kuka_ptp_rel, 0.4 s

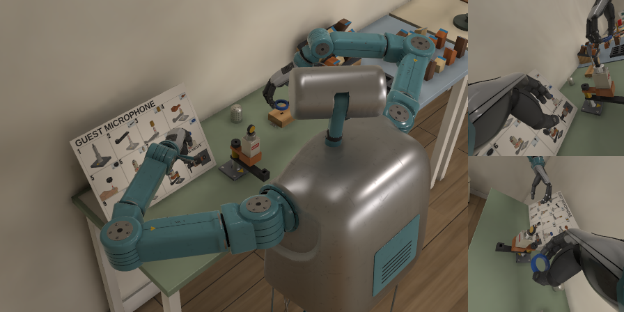R joints 117 71 -96 122 102 -59 -2, 444 -229 263, 0 0 -100, 61 79 1, 38, tips 15 19 124, 24 73 125, 6 72 125. L joints 88 58 -83 119 71 -31 34, 506 98 223, 9 -45 -89, -75 56 -36, 37, tips 15 -20 125, 24 -73 125, 6 -73 125. Torso joints 270. Base. Camera -507 873 1379, 53 -50 -68, -69 -72 0

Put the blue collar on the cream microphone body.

R: PTP_REL {A1 2.24, A2 -15.46, A3 -0.47, A4 -2.95, A5 -0.99, A6 2.86, A7 8.32}
R: GRIP(22.4)
L: PTP_REL {A1 1.40, A2 0.24, A3 -0.61, A4 0.43, A5 0.35, A6 -0.11, A7 0.47}
L: GRIP(36.7)
SET_torso({t1 -4.2})
